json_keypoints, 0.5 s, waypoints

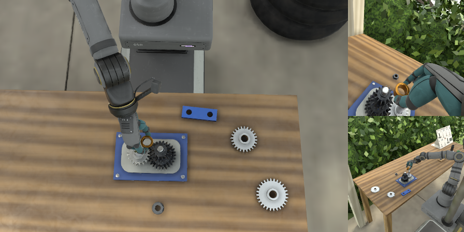R 520 11 166, 4 34 -94, 99 -11 0, 15, tips 13 20 104, 13 57 105, 5 38 52. Base. Camera 708 86 1035, -28 -1 -96, -3 100 0
{"arm": {"points": [515.7, -30.1, 279.1, 502.8, 12.8, 166.5, 537.6, 8.8, 166.4], "thumb": [12.9, 20.0, 104.3], "index": [12.5, 57.4, 105.2], "middle": [5.3, 37.9, 52.4]}, "base": [0.0, 0.0, 0.000]}

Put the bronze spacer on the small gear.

{"arm": {"points": [528.5, -62.6, 274.0, 517.9, -21.5, 161.3, 538.2, -21.3, 161.3], "thumb": [12.9, 33.0, 101.3], "index": [15.0, 45.2, 102.3], "middle": [5.2, 37.9, 52.3]}, "base": [0.2, 0.2, 0.000]}
